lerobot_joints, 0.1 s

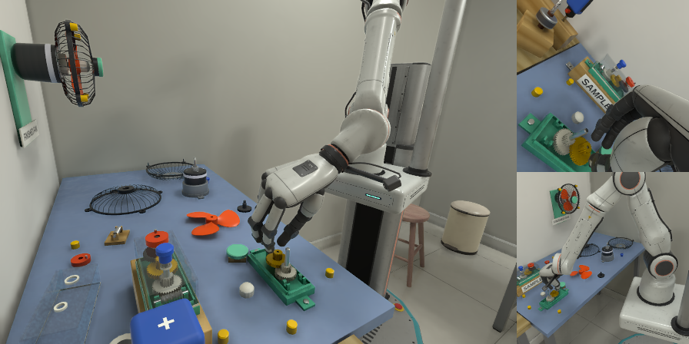R joints -22 17 129 102 -43 -57, 585 60 878, 7 -29 -95, 95 -27 15, 17, tips 21 47 177, 34 86 178, 9 85 178, -14 58 89, -32 58 80. Torso joints 516. Base. Camera 975 368 1176, -70 -66 -29, -69 72 4
{"j1.pos": -22.0, "j2.pos": 17.2, "j3.pos": 129.2, "j4.pos": 101.7, "j5.pos": -43.0, "j6.pos": -57.0, "grip.pos": 12, "thumb_x.pos": 20.8, "thumb_y.pos": 47.3, "thumb_z.pos": 176.7, "index_x.pos": 34.2, "index_y.pos": 85.9, "index_z.pos": 178.1, "middle_x.pos": 8.7, "middle_y.pos": 85.4, "middle_z.pos": 178.1, "ring_x.pos": -14.5, "ring_y.pos": 57.7, "ring_z.pos": 88.6, "little_x.pos": -31.7, "little_y.pos": 57.7, "little_z.pos": 80.1, "t1.pos": 515.9, "forward.pos": 0.0, "left.pos": 0.0, "turn_left.pos": 0.0}

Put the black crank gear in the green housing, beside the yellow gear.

{"j1.pos": -19.9, "j2.pos": 15.2, "j3.pos": 130.0, "j4.pos": 106.5, "j5.pos": -44.3, "j6.pos": -57.5, "grip.pos": 13, "thumb_x.pos": 20.4, "thumb_y.pos": 47.2, "thumb_z.pos": 176.8, "index_x.pos": 34.2, "index_y.pos": 86.6, "index_z.pos": 177.9, "middle_x.pos": 8.6, "middle_y.pos": 85.5, "middle_z.pos": 178.0, "ring_x.pos": -14.5, "ring_y.pos": 57.7, "ring_z.pos": 91.4, "little_x.pos": -30.6, "little_y.pos": 57.6, "little_z.pos": 81.6, "t1.pos": 515.9, "forward.pos": 0.0, "left.pos": 0.0, "turn_left.pos": 0.0}
